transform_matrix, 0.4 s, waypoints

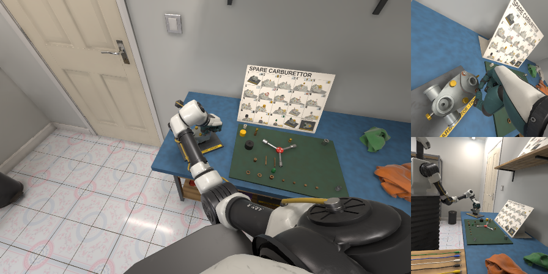R 541 -285 100, -1 1 -100, 36 -93 -1, 0, tips 18 36 106, 19 58 108, 6 43 74, -10 40 66, -21 39 60. Base. Head -26 49. Camera 68 -36 694, 58 -28 -76, -43 -90 0
matrix: 0.932 0.361 -0.010 0.541 0.361 -0.932 0.009 -0.285 -0.006 -0.012 -1.000 0.100; gripper: 0.000; thumb: 0.018 0.036 0.106; index: 0.019 0.058 0.108; middle: 0.006 0.043 0.074; ring: -0.010 0.040 0.066; little: -0.021 0.039 0.060
base: 0.000 0.000 0.000
head: -0.448 0.851

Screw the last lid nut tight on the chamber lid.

matrix: 0.915 0.402 -0.005 0.541 0.402 -0.915 0.001 -0.286 -0.004 -0.003 -1.000 0.100; thumb: 0.018 0.037 0.105; index: 0.019 0.054 0.107; middle: 0.006 0.043 0.071; ring: -0.010 0.040 0.063; little: -0.021 0.039 0.058
head: -0.446 0.851
